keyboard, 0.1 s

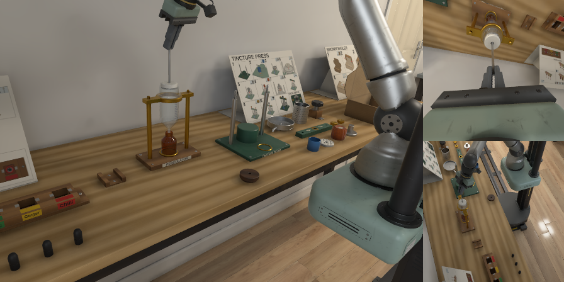R -113 141 953, -34 92 20, -52 0 -86, 5. Camera 1353, 2 42 91, 100 -6 0

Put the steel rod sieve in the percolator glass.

> f12 s1 x5
